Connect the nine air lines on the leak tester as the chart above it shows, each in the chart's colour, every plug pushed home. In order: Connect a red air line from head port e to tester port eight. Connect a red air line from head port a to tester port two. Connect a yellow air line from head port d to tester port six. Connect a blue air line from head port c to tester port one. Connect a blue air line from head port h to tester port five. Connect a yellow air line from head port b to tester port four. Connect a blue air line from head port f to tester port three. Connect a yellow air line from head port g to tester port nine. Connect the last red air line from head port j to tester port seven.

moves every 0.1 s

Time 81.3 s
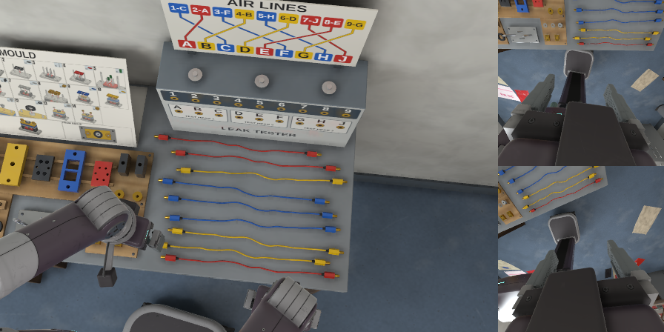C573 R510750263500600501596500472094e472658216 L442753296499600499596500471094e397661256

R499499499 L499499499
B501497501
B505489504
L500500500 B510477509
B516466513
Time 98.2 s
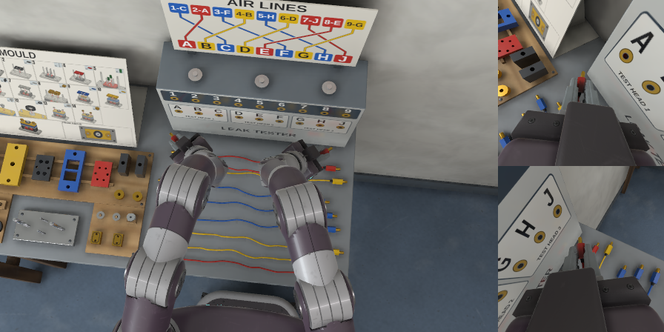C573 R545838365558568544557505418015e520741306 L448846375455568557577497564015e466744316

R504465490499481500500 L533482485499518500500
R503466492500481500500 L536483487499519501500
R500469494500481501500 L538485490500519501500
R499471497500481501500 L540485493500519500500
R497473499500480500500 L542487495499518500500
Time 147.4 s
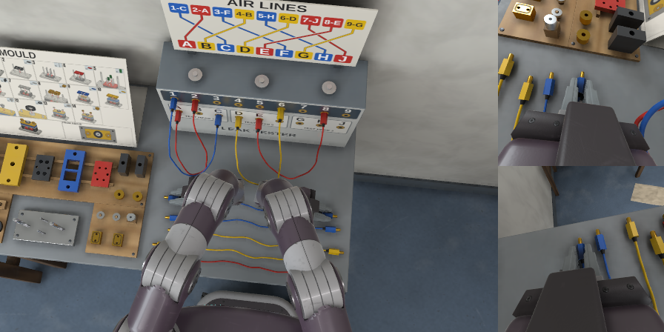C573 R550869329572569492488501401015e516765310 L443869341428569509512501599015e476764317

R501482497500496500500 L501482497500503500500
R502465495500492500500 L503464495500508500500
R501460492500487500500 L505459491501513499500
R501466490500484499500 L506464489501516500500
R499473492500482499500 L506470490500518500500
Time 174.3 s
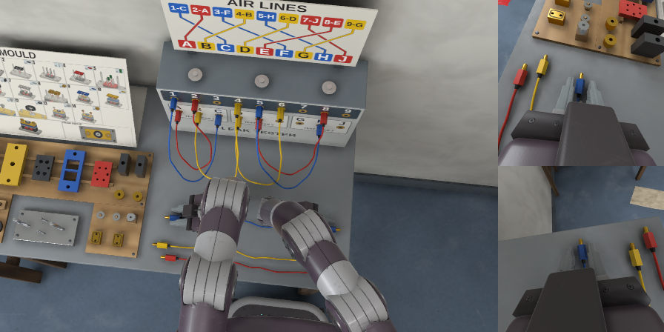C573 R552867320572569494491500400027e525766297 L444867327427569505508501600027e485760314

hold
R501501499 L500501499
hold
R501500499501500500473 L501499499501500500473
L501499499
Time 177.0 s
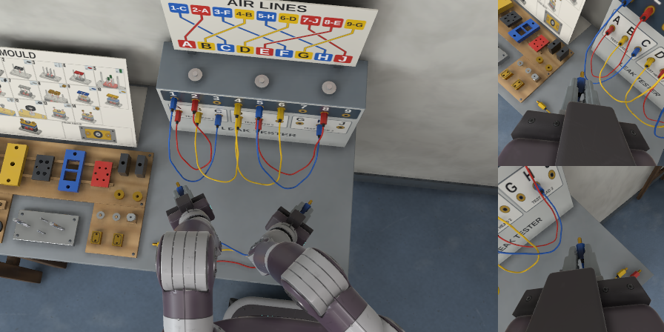C573 R529827325542569559581501442015e523723272 L456817333473570566591497541015e472709279

R479485509500482500500 L518480506501518499500
R481488510500484500500 L516483506501517499500
R488492507501490500500 L511489504500511500500
hold
hold
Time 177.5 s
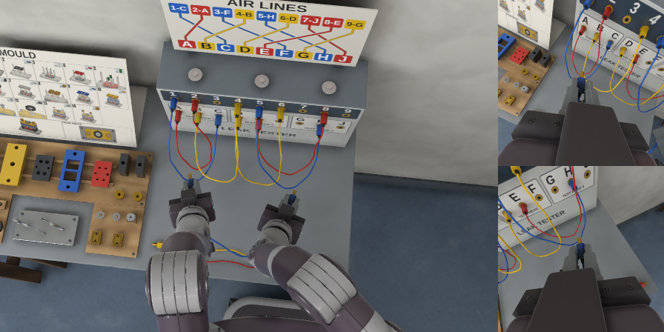C573 R521822329528568568592501461015e525719270 L462810336489570571598496519015e470704272

hold
hold
R501498505500493500500 L510496504500507499500
R500497513500486500500 L520494511501515499500
R501498525500483501500 L524493523501518500500
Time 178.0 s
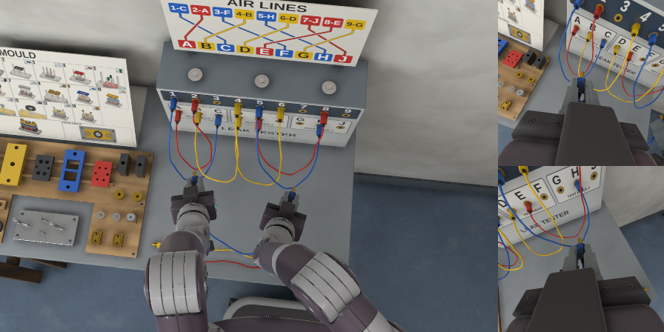C573 R521821332522568570595501470015e528718271 L466809338497570572599495509015e469704272

R503500535500483501500 L522495534501518500500
R504505545500487500500 L516498545500514499500
R505510550500492500500 L511501550500509499500
R505514553500496500500 L508503552
R504515550 L506503550
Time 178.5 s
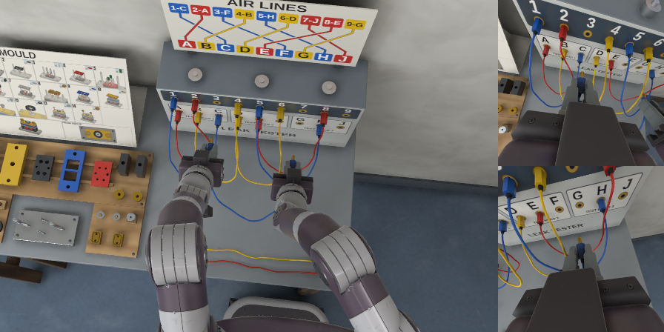C573 R523825355508569572599501489015e536725283 L473809361512570571599494489015e469709284

R495513540 L505501540
R484509530 L504499529
R477506525 L503499523
R477506523 L503500520
R485504515 L502499514
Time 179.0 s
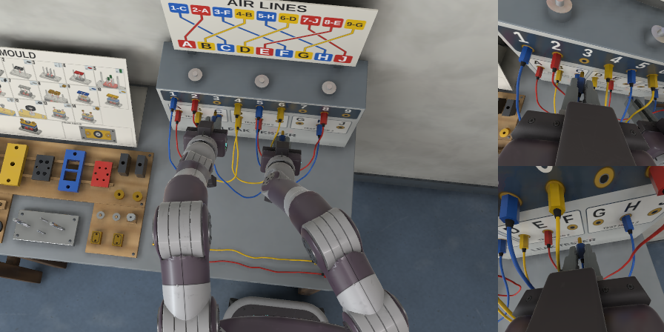C573 R516831372508569572599500489015e532737292 L475811377512569571599494489015e470715293

hold
hold
R501498498
hold
hold
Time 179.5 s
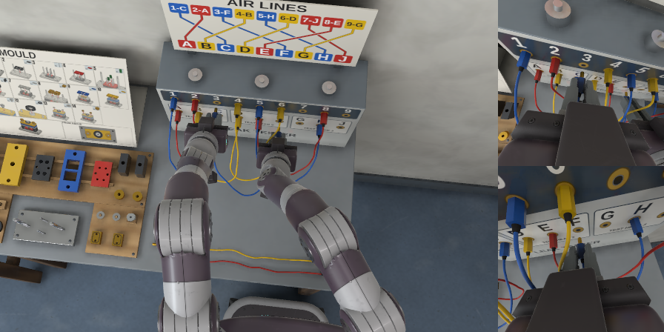C573 R514831374508568572599501489015e531738293 L475810378512569571599494489015e470715294

R501499505 L502500504
R501498509 L502499508
R502498510 L502499509
R502499509 L502499509
R502499512 L503499512
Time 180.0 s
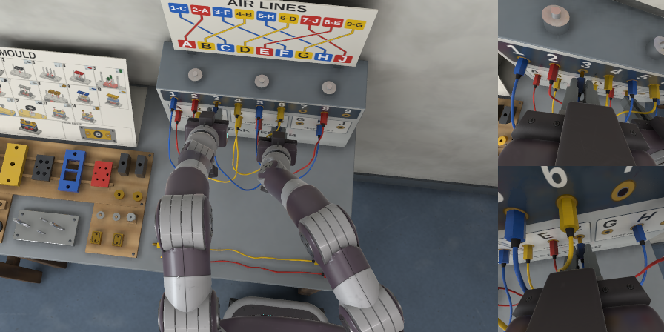C573 R515831378508569572599501489015e532740295 L476811383512569571599494489015e470717296

R502498515 L503499514
R503498519 L503499519
R503498522 L503499522
R502499522 L503499521
R502499519 L502500519
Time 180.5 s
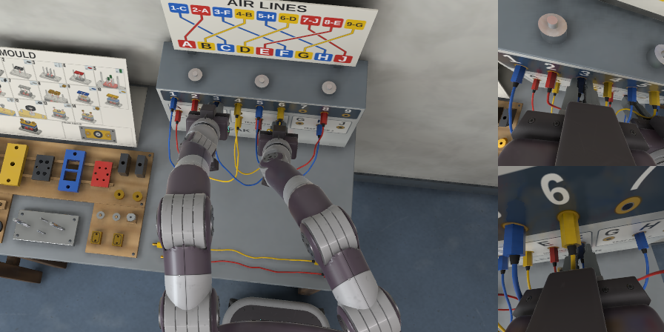C573 R515831382507570571599500489015e533743298 L476811386512571570599495489015e471719300

R501499507 L501499507
R500499500 L500499500
R500499498 L500499498
hold
hold
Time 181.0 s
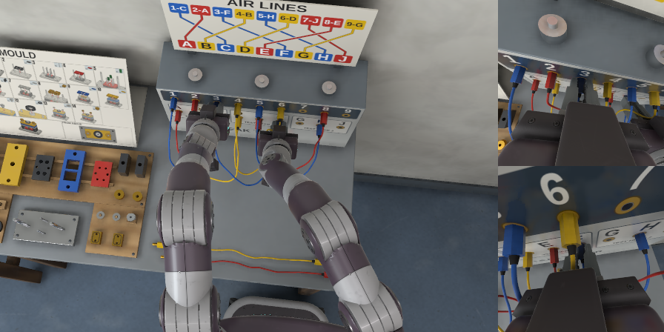C573 R515831382507569572599501489015e533741297 L476811386512570571599494489015e470718298

hold
R501499499501500500512 L501499499501500500510
R500498496 L501499495
R499493480 L499498479
R497487461 L496496461
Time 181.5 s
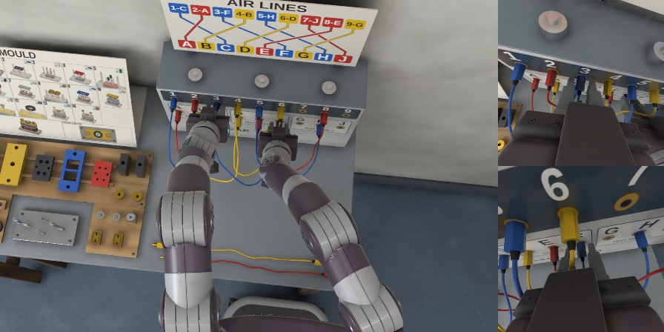C573 R515830379507569572599501489027e532739295 L476811383512569571599494489025e470717296

R497482447500501500500 L494494449500499500500
R497482442500502500500 L493494444
R499484443499503500500 L492495443500497500500
R502486444499505500500 L490496444499495501500
R507489443499509500500 L486497445499491501500
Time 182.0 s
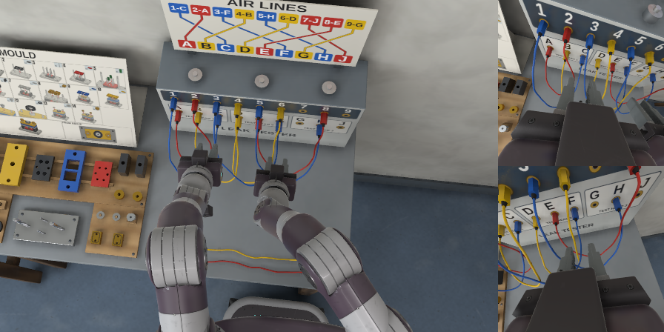C573 R513822351510568572599501486027e529724280 L471808356509569572600495493025e469707280

R512492444500513500500 L482499447499488501500
R517498451500517499500 L478504455499484501500
R521504461499520499500 L476509466499481501500
R524510473499521499500 L477514478499480501500
R524513481499521500500 L478518486499479501500
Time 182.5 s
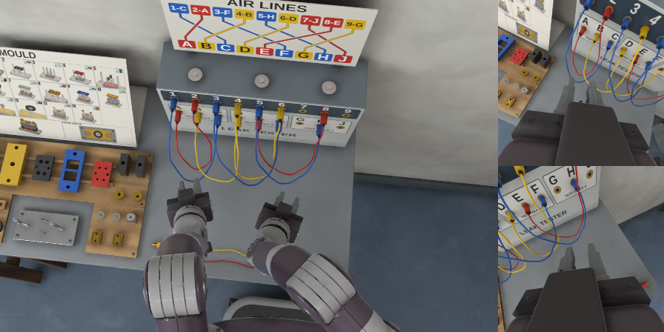C573 R521822329530569566591501458027e525719271 L460811336488569571598496521025e469705272

R524516486499521500500 L479521490499479501500
R523516488500521500500 L480523492499479501500
R521517488500520500500 L482524493499480501500
R520518488500520499500 L482525493500480501500
R519519489500520500500 L483527492500479501500
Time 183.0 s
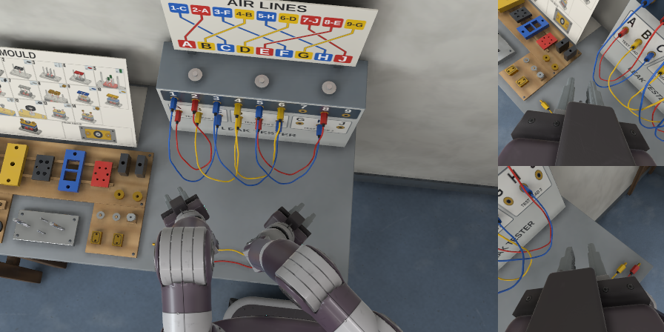C573 R532831323552569551569501428027e521727275 L449823332463570561584497554025e471714284

R519520488500520500500 L485528491500479501500
R517520487500520500500 L486529489499480501500
R515521485500520500500 L487529487499480501500
R513521483500520500500 L488529485500480501500
R512520481500520500500 L490529483500480501500
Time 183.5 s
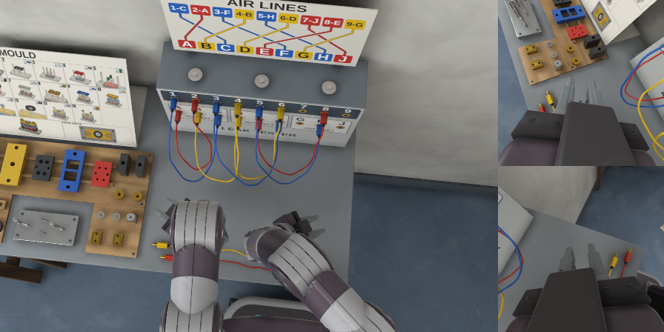C573 R540842316566569529539501408027e518738281 L441838327443570543559499580025e475729297

R510520479500520500500 L491528481500480501500
R508520477499520501500 L493526479499480501500
R506518474499520501500 L494523475499480501500
R505517472500519500500 L495521472500480500500
R503516471500518500500 L496519471500481500500
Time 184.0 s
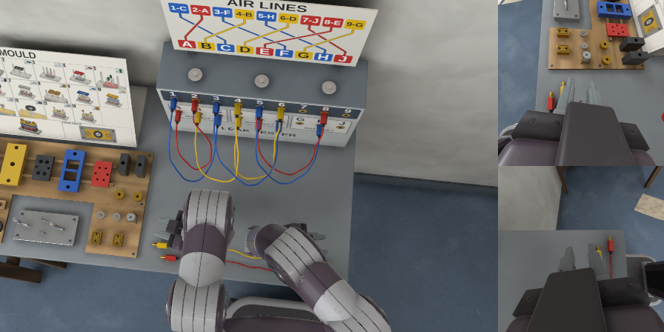C573 R544852304572569504504501400027e517747285 L437852315430569519527501596025e478743305

R501515473500516500500 L497517473500484500500
R500509482500511500500 L499510482500490501500
hold
hold
hold
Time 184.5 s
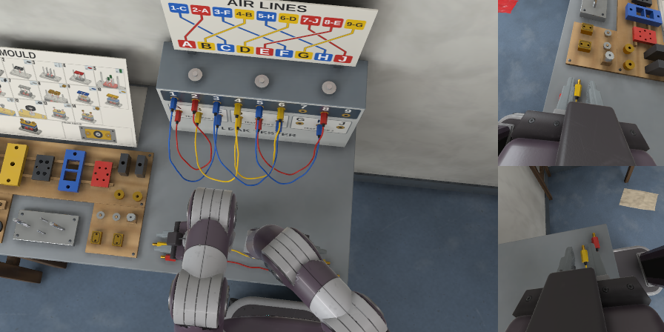C573 R544857297572569492488501401027e516751286 L436857308427568508511501599025e479748306

hold
R501512498500499501500 L501511499500500499500
R500524498 L501523499
R500527498 L501526498
R500521499 L501521499
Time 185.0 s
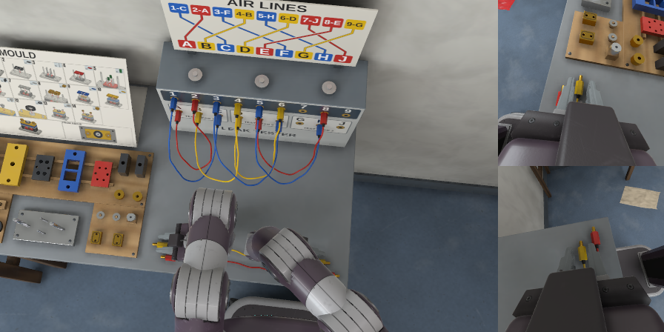C573 R543865297572569492489500401027e515758287 L436865308428569507511501599025e479755308

R501515499 L501515499
R501509499 L501509498
R501504499
R500501499 L501500499
hold
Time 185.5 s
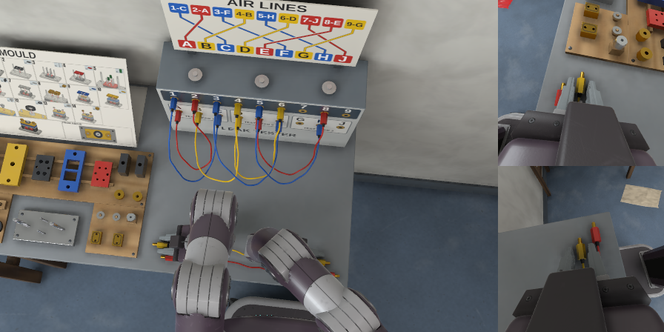C573 R544869296572569493489500401027e514762287 L436869308428569508511501599025e479760309

R500500499499500500473 L501499499500500500475
hold
R501500499
hold
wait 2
R505483504501497501500 L505482505500504500500
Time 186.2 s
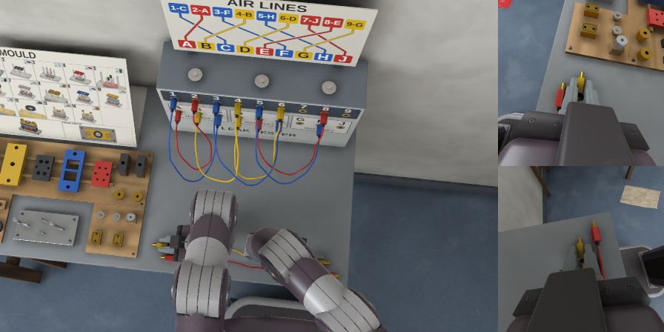C573 R543869297572569492489500401015e514763287 L436869308428569508511501599015e479760309

R510466511501493501500 L510466512500508499500
R514459518502488501500 L517460518500512499500
R517462522502484501500 L522465522500516500500
R517466523502481501500 L526470523501518500500
R515469522503481501500 L528473522501519500500
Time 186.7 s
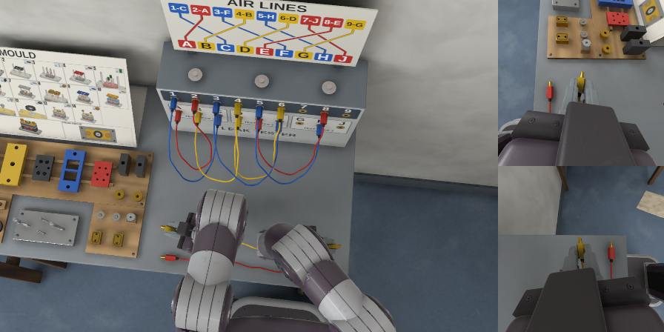C573 R550851306569571510512502401015e521743286 L445853317433570524534500594015e485743304

R513470520503481501500 L529475519501519499500
R511469518503481501500 L530476516501519499500
R509469515503481501500 L532477512501519499500
R507469513503481501500 L533478510501519499500
R506470511502482501500 L534479509501519499500
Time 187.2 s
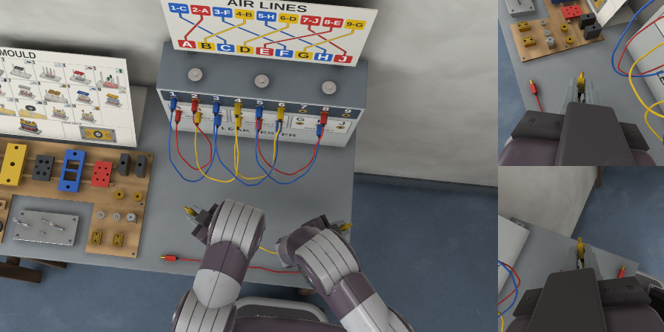C573 R555836315559572536545508411015e530727281 L461841325446570546564498577015e492731295

R504471510502482501500 L536480508501519499500
R502472510503482502500 L537480506501518499500
R501473508503482502500 L538480504501518499500
R500474507503482502500 L539481503500519499500
R498475506502481501500e521478484 L540482502500519499500
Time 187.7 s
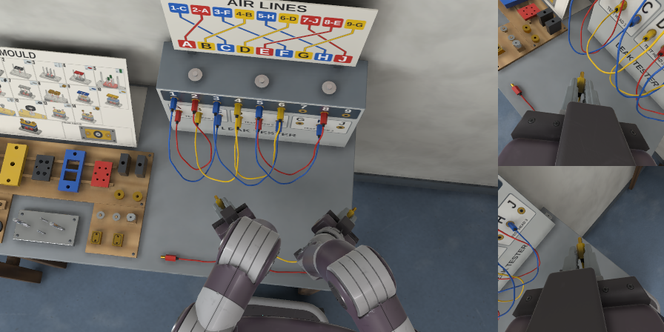C573 R556822321542571556571513431015e541714271 L480830328465570562585496552015e497721285

R497477507502481501500e521480484 L541483502501519499500
R496478508503482502500e521484483 L542484503501519499500
R495480509503482502500e521488484 L542486505501518499500
R495482510502484502500 L539487506501517499500
R497489507501490501500 L524492504500511499500
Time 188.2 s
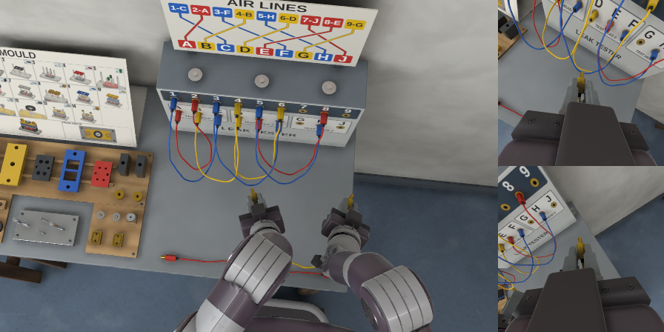C573 R554811325519570569589518457015e552706263 L501823330488570571597495522015e500715277

L509497501
hold
hold
hold
hold
R500499498 L499499499
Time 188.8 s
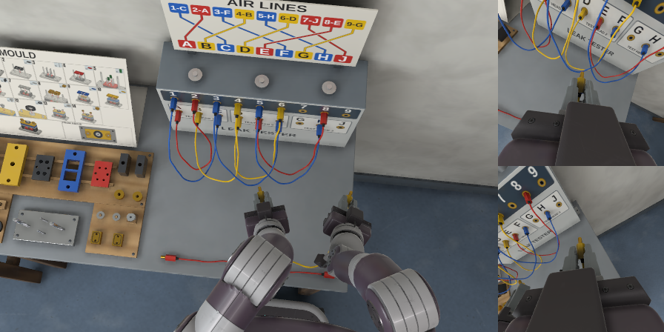C573 R554810326517569570590518460015e553705263 L504822331491570571598494518015e500714277

R499499498 L499500500
hold
hold
L499499499
hold
R498498503501496500500 L512498501501504500500
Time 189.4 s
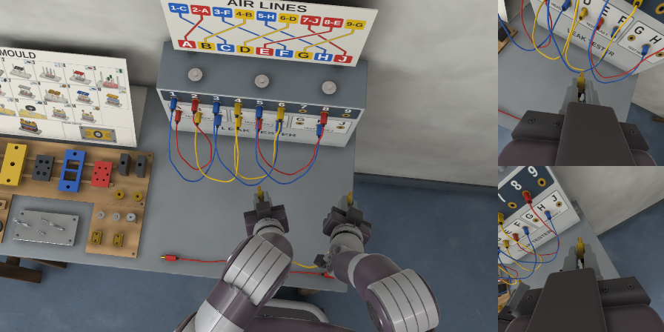C573 R554810326517569570590518460015e553705263 L503822331491570571598494518015e499714277

R495495509502489501500 L534497504501511500500
R494494519502484502500 L548497513501516499500
R495495530502482502500 L548498525500518499500
R498497541502484502500 L537502537500516499500
R501499549501489501500 L523507547500511499500
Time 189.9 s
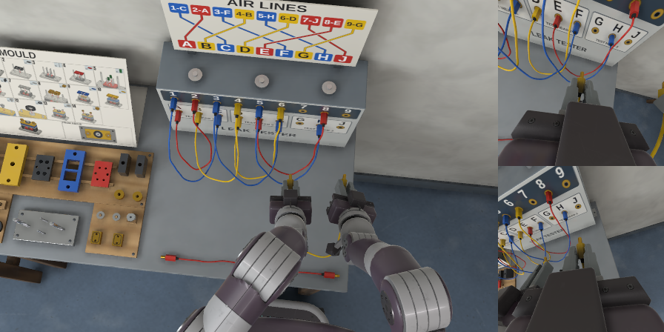C573 R552808338497567574596521484015e559707266 L523822340508569571600494494015e503717280

R504501553501494501500 L513511553501506499500
R505502553 L507515553501503499500
R505502546 L504515546
R503501534 L502512534
R502500525 L502508525
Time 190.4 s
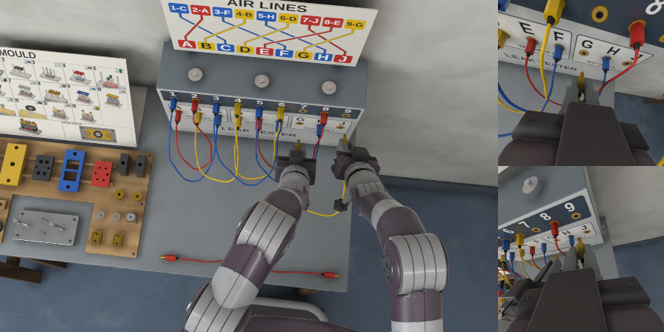C573 R554810363493567574597522490015e562715279 L528830365513569571599493488015e503729294

R501500522 L502506522
R501499517 L501504517
R501500509 L500502509
hold
L499499498
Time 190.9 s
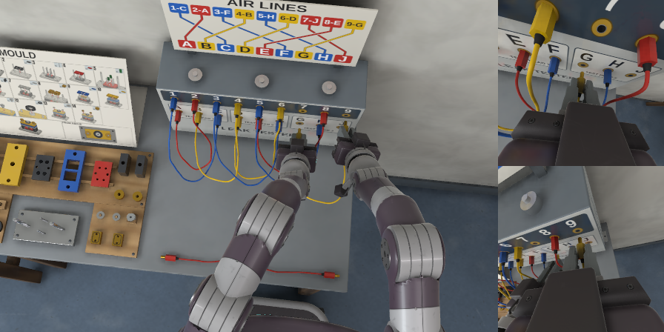C573 R555810370493567574597522490015e562718283 L529832372513569571599493488015e503733298

hold
hold
R499499499
R498499500
hold
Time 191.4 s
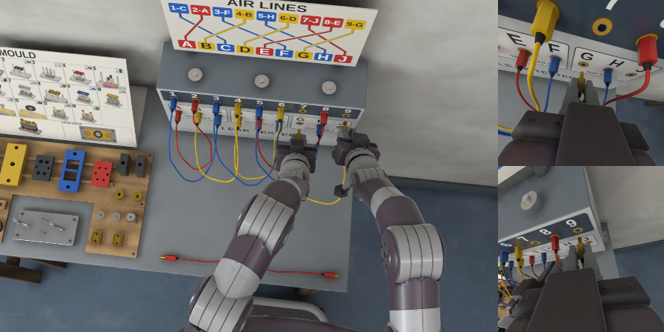C573 R555810370493567574597522490015e562718283 L529833372513569571599493488015e503733298

hold
hold
hold
R500497503 L500498504
R501496506499499500500 L500497509
R502497508 L500498511
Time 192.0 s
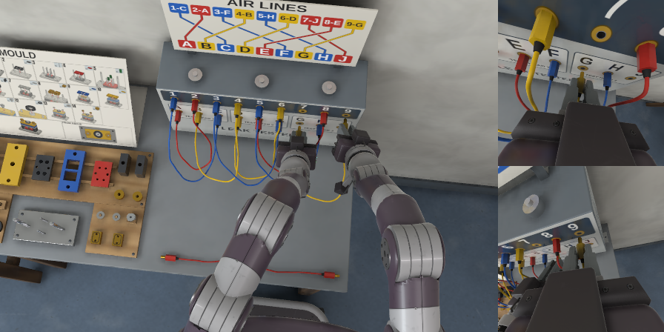C573 R555809372492567574597522490015e562718284 L529832375513569571599493488015e503734299

R502498509 L501499510
R501498512 L501499512
R501498515 L501498514
R502499518 L502498519500500500500
R502499520 L502498521
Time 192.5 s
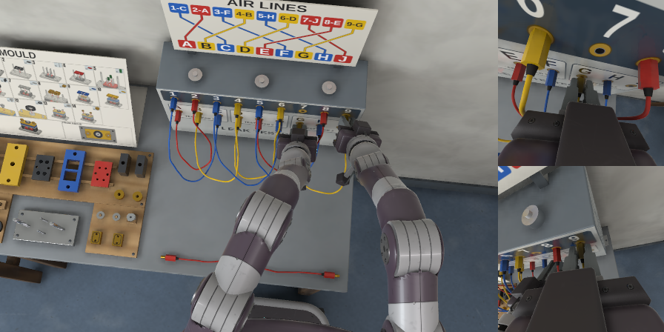C573 R556809377492568572597522490015e563720287 L530832379513571569599493488015e503736302

R502499519 L502499521
R502499514 L501499516
R501499506503500500500 L501499507
R500499499 L500499500
R500499497 L500499498
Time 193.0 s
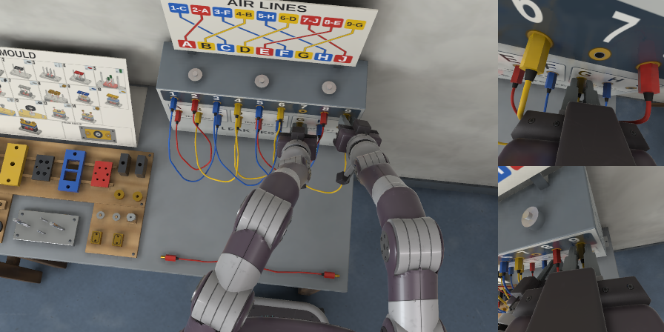C573 R556809377492568573597522491015e563720287 L530832379513570570599493488015e503736302

hold
hold
hold
hold
R500498498500500500512 L500499498501500500512
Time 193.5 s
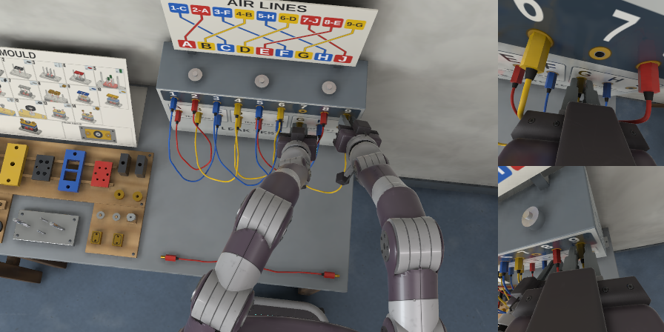C573 R556809377492567574597522491015e563720287 L530832379513570570599493488018e503736302

R499498495 L499498495
R498497480 L497493480
R496497463 L496487464
R495496451500501500500 L494484452
R494495447 L492483448500499500500
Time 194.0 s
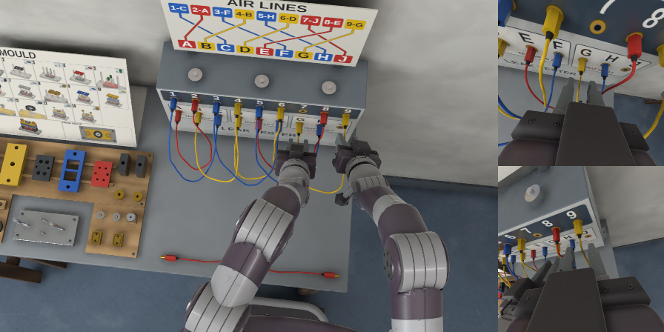C573 R554808362493567574597522490027e562714279 L528827364513569571599493488027e502728295

R495496447500502499500 L489484447500497500500
R496497448499504499500 L485485448499496500500
R498497448499507499500 L480488450499493500500
R499498449498509499500 L474490452499491501500
R502501452498512499500 L466495456499487501500
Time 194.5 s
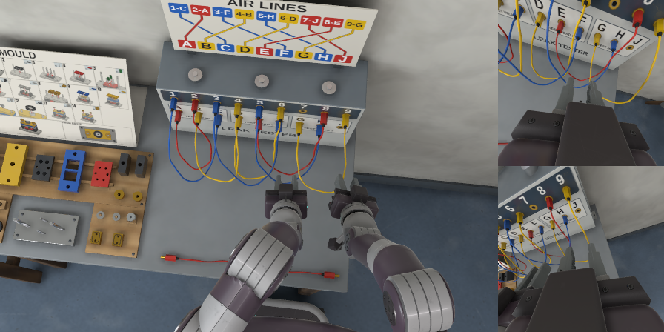C573 R553807336502568573596521479027e559706264 L518820339505569572600493499027e501716280

R504505457498516499500 L460500461499484501500
R506510465497518498500 L456506469499482501500
R507514472497519498500 L455510476499481502500
R508518477497519498500 L456512483499480502500
R508520480497519498500 L457514485499480501500
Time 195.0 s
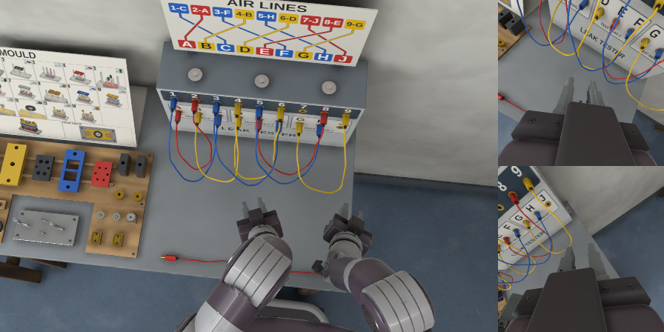C573 R556813320526571566584517449027e551706262 L496825326482570569595495531027e500715277

R506521483497519498500 L458516487499480501500
R505522484498519498500 L459517488499480501500
R504524485498519497500 L461518489500480502500
R504525485498519498500 L462518489500481502500
R503526485497519498500 L464518489499481501500
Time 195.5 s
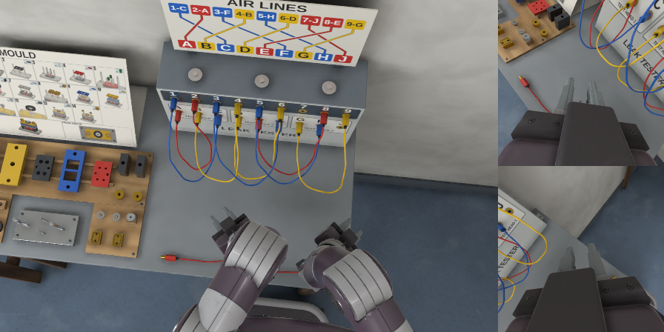C573 R559826312549572550563511423027e539716271 L475834321458570558579497561027e499723284

R501527485497519498500 L465519488499481501500
R499528485498519498500 L466520488499481501500
R498528485498518499500 L468520487500481501500
R497528484498518499500 L470519486500481501500
R495527482498519499500 L471519484499481501500
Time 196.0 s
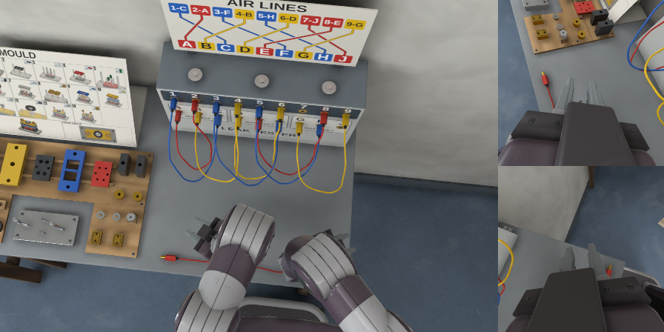C573 R558841304564571528534506406027e528730280 L458844315441570539554499584027e495733294

R493526481498519498500 L473518482499481501500
R492524479497518499500 L474517480499481501500
R490522477497518499500 L476516478499481501500
R488520475498519499500 L478516475499482501500
R487519474498518499500 L481515474500483501500
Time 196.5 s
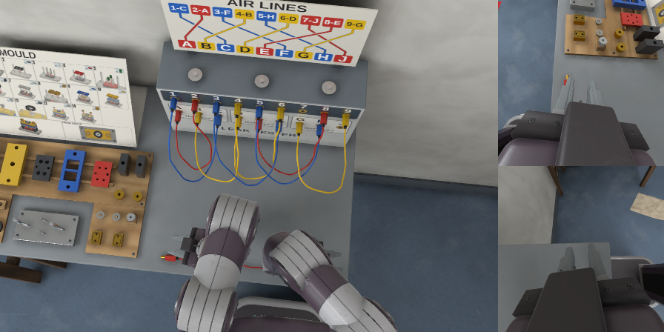C573 R552853293572570502501502400027e519744283 L445854304430570516523501597027e489744301

R487516475498515499500 L484513476500484501500
R492509484499509500500 L490508484500490501500
hold
R501500498 L501499498
hold
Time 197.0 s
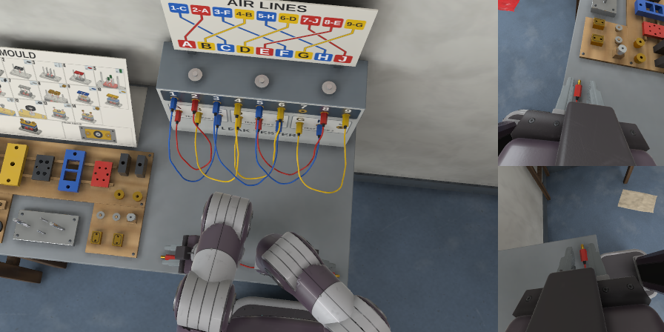C573 R549857288571570493490500401027e516749283 L442857299428569508511501599027e486748304

R501499499
hold
R501499500
R502499500
hold
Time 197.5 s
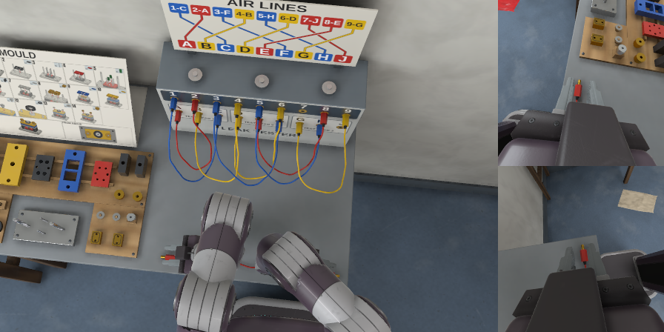C573 R550857288571570493490500401027e516748284 L442857299428569508512501599027e486748304

hold
R501499499
hold
R501506499500501499500 L501505499
R500518499 L502518499
R500525499 L502525499
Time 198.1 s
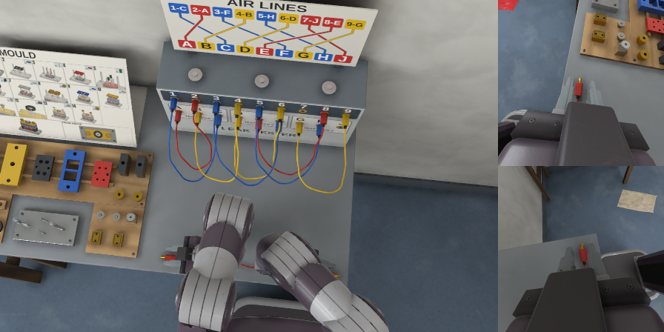C573 R550861288572569492489500401027e516752284 L442862299428569507511501599027e487752304

R500524499500500500500 L501524499
R501518499 L501518499
R501512498 L501512499
R501507499 L501506499
hold
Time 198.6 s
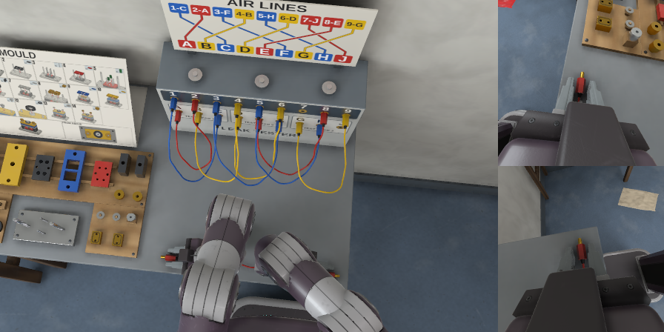C573 R550869288572569492489500401027e514761285 L442869299428569508512501599027e487761306

R500500499
R500499499500500500473 L501499499500499500473
hold
hold
R501500499
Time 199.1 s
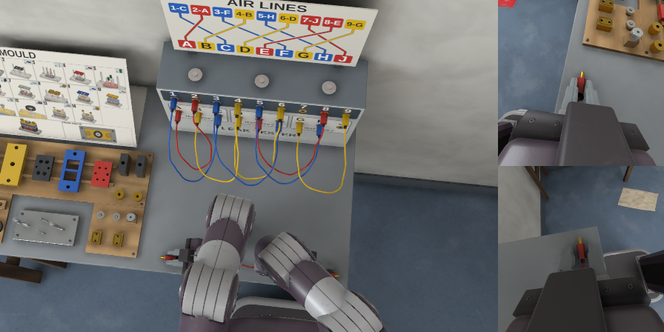C573 R550869288572569492489500401016e514761285 L442869299428569507511501599015e487761306

hold
hold
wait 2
R504482505500497500500 L504482506501504500500
R508466511500493501500 L509465512501508499500
R511461518501487501500 L515459518501512499500
